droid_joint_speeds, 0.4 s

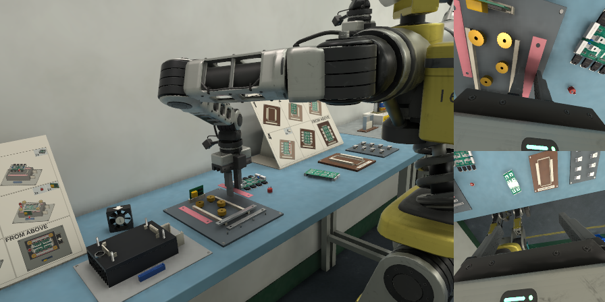R joints -6 120 33 123 -51 94 -136, 298 -286 362, 0 0 -100, 0 -100 0, 110. L joints 89 26 -115 91 89 -65 -117, 452 113 38, -1 1 -100, -2 -100 -1, 19. Torso joints 431. Base. Camera -232 709 428, 73 -62 -28, -66 -75 -7

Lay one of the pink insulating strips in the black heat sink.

[-0.01, -0.01, -0.01, 0.02, -0.02, -0.02, 0.01, 0.00, -0.10, -0.04, -0.05, -0.09, -0.05, 0.12, -0.02, 0.88, 0.008, 0.000, 0.000, 0.000]
